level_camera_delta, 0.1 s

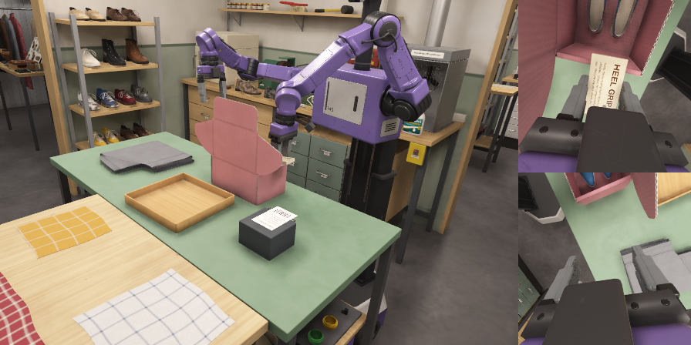R -163 314 1397, 10 99 -14, -79 0 -61, 79. L 90 444 1132, -5 100 4, 64 0 77, 47. Base. Camera 607, 2 41 91, 100 -5 0

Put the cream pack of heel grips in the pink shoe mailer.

R500500500 L441501550499505499490 B500500500
